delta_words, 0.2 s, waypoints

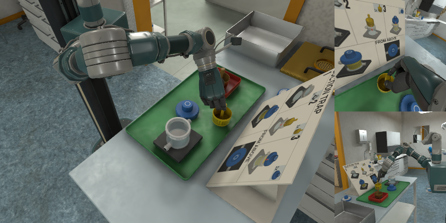R 170 565 486, 38 92 -1, -6 1 -100, 6, tips 15 31 124, 16 59 125, 6 44 72, -10 40 64, -21 39 58. Camera 662, -3 77 63, 100 4 0

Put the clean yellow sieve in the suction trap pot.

R left 1 up 40 tipaway 2 cw 2 close 6t501510497i501492498m500500497r500500497l501500498
